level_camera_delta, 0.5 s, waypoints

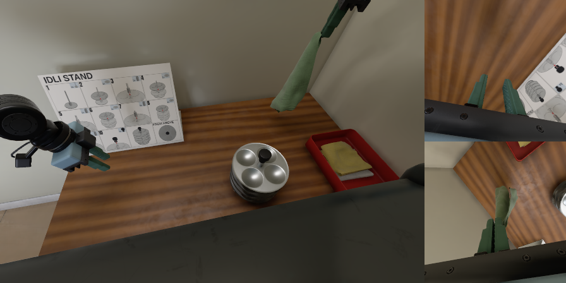R 299 174 488, 2 98 22, -22 22 -95, 2. L -314 423 241, 24 97 10, -35 -1 94, 29. Base. Camera 567, 0 80 60, 100 0 0

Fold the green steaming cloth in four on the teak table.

R500500500500500500502 B500500500
